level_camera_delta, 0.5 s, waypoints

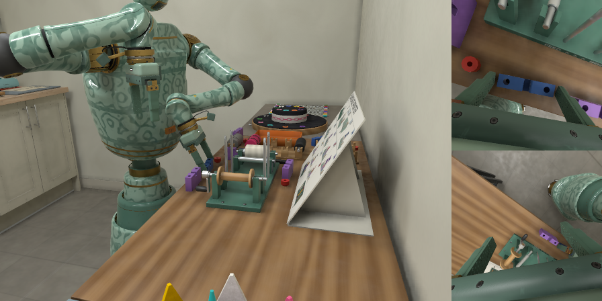R -205 164 851, 0 100 0, -55 0 84, 110. L -76 390 1108, 42 91 -7, -17 0 -99, 102. Base. Camera 424, -1 30 95, 100 3 0

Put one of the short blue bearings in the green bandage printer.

R500500500 L500489500500500500479 B500500500
